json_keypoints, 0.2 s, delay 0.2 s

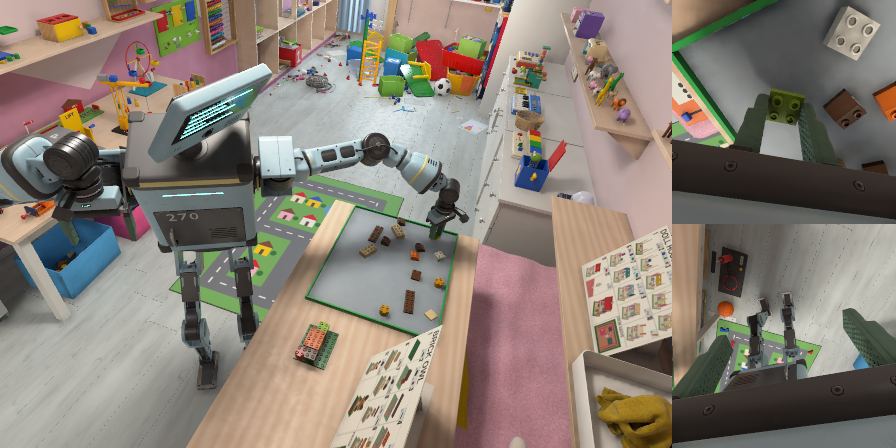R 399 -164 426, 0 0 -100, 0 -100 0, 110. L 87 845 51, -1 0 -100, 41 -91 -1, 31. Base. Camera 1150 167 1081, -73 19 -65, 19 98 8
{"right": {"points": [399.2, -163.8, 545.5, 399.4, -98.7, 425.6, 399.5, -228.7, 425.5]}, "left": {"points": [87.8, 845.1, 171.2, 96.9, 822.3, 51.1, 76.3, 868.7, 51.4]}, "base": [0.0, 0.0, 0.000]}

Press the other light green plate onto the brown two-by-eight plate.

{"right": {"points": [399.3, -164.1, 545.4, 399.5, -98.9, 425.5, 399.6, -228.9, 425.3]}, "left": {"points": [137.3, 784.1, 197.3, 138.9, 774.2, 77.3, 132.7, 793.2, 77.3]}, "base": [-0.1, -0.2, 0.000]}
